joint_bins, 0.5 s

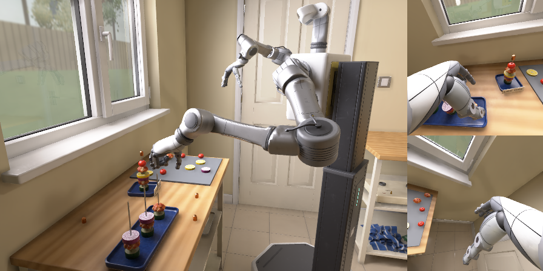R joints 91 50 -58 111 -111 96 -104, 559 -58 429, 0 0 -100, 100 0 0, 104, tips 9 -10 133, 25 112 135, 7 113 135, -11 113 131. L joints -48 48 38 127 50 -53 58, 305 651 194, 32 -26 -91, -64 -77 0, 43, tips 12 -10 134, 17 -92 136, 7 -47 80, -11 -44 71. Torso joints 787. Base. Camera -397 1192 536, 67 -70 -26, -73 -69 -1

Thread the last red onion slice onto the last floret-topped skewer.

128 128 128 128 128 128 128 255 128 128 128 128 128 128 128 128 128 128 128 128 149 131 84 148 114 129 115 107 128 128 128 128 128 128 128 128 128 128 128 128 128 128 128 128
